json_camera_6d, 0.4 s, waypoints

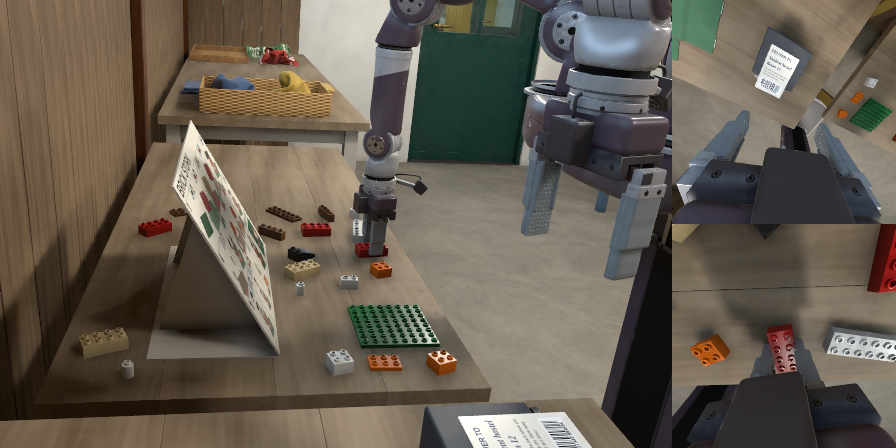R 77 45 1336, -7 93 35, -31 -35 88, 30. L 219 16 580, -7 93 35, -43 -34 83, 94. Base. Camera 525, 7 -93 -35
{"right": {"position": [0.077, 0.045, 1.336], "rotation": [-0.950, 0.043, -0.311, -0.305, -0.355, 0.884], "gripper": 0.030}, "left": {"position": [0.219, 0.016, 0.580], "rotation": [-0.898, 0.092, -0.430, -0.434, -0.344, 0.833], "gripper": 0.094}, "base": [0.000, 0.000, 0.000]}

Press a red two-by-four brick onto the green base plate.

{"right": {"position": [0.077, 0.042, 1.334], "rotation": [-0.950, 0.043, -0.310, -0.305, -0.355, 0.884], "gripper": 0.000}, "left": {"position": [0.219, 0.016, 0.580], "rotation": [-0.898, 0.092, -0.430, -0.434, -0.344, 0.833], "gripper": 0.094}, "base": [0.000, 0.000, 0.000]}
